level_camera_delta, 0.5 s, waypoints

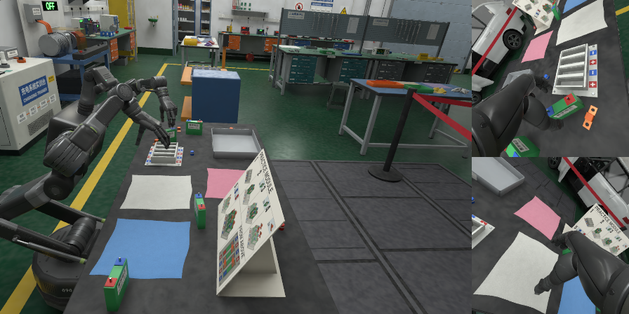R -297 507 1118, 0 100 0, 100 0 6, 96, tips 15 -12 123, 21 106 124, 4 106 125, -13 107 122, -28 104 102. L -336 584 1581, 0 100 0, -66 0 75, 73, tips 15 -3 125, 23 -91 126, 6 -92 126, -10 -40 67, -21 -39 60. Base. Camera 1513, 3 44 90, 100 -8 0

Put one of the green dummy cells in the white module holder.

R500500500 L501517498500498500487t500493500i501508500m500508500r500500500l500500500
